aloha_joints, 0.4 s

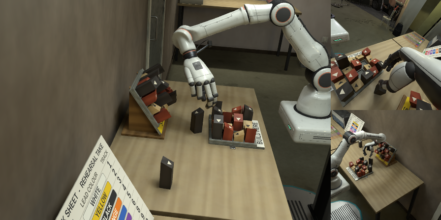R joints -2 36 78 -5 111 -148, 571 118 164, -20 -7 -98, -37 93 1, 45, tips 22 34 177, 34 100 178, 9 100 178, -14 57 94, -30 55 85. Torso joints 508. Base. Camera 724 1580 814, 1 -90 -44, -100 -4 6
[-0.032, 0.622, 1.361, -0.094, 1.944, -2.590, 0.33, 0.022, 0.034, 0.177, 0.034, 0.100, 0.178, 0.009, 0.100, 0.178, -0.014, 0.057, 0.094, -0.030, 0.055, 0.085, 0.508, 0.000, 0.000, 0.000]

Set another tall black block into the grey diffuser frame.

[-0.036, 0.793, 1.135, -0.246, 2.116, -2.695, 0.33, 0.021, 0.034, 0.177, 0.034, 0.101, 0.178, 0.009, 0.100, 0.178, -0.014, 0.057, 0.093, -0.030, 0.055, 0.085, 0.508, 0.000, 0.000, 0.000]
